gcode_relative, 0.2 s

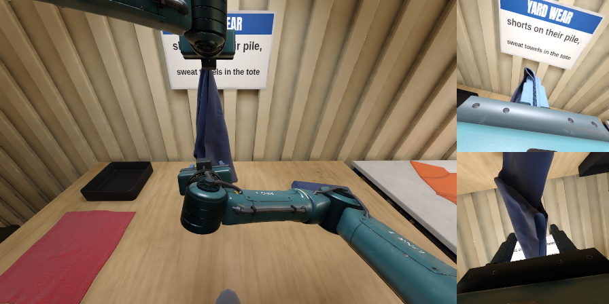R 464 60 1155, 93 11 -36, -13 99 -3, 70. L 609 51 1421, 97 9 -22, 9 -100 -1, 3. Base. Head 0 32. Camera 119 0 1421, 85 0 -53, 0 -100 0

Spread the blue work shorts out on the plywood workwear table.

T1 G91 G1 X0.7 Y14.0 Z2.4 A0.1 B-0.8 C-5.4 S69.7
T2 G91 G1 X0.0 Y0.0 Z0.0 A0.0 B0.0 C0.0 S0.0
